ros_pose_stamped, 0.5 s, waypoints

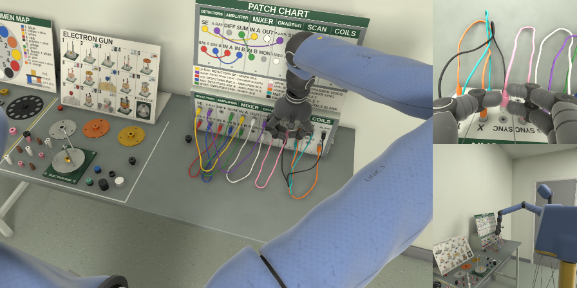R 833 -306 996, 10 1 -100, -2 100 1, 5, tips 0 -15 159, 15 11 160, -15 13 160. Base. Camera 24 -310 1843, 63 19 -75, 29 -96 0
pose: {position: {x: 0.8329, y: -0.3059, z: 0.9962}, orientation: {x: -0.010, y: 0.999, z: 0.003, w: 0.050}}
gripper: {position: 0.0047}
thumb: {thumb_x: 0.0000, thumb_y: -0.0150, thumb_z: 0.1586}
index: {index_x: 0.0152, index_y: 0.0110, index_z: 0.1600}
middle: {middle_x: -0.0152, middle_y: 0.0134, middle_z: 0.1603}
base: {forward: 0.0000, left: 0.0000, turn_left: 0.000}

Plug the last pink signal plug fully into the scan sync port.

pose: {position: {x: 0.8562, y: -0.3041, z: 0.9788}, orientation: {x: -0.011, y: 0.998, z: 0.003, w: 0.054}}
gripper: {position: 0.0000}
thumb: {thumb_x: 0.0000, thumb_y: -0.0104, thumb_z: 0.1564}
index: {index_x: 0.0152, index_y: 0.0081, index_z: 0.1587}
middle: {middle_x: -0.0152, middle_y: 0.0085, middle_z: 0.1575}
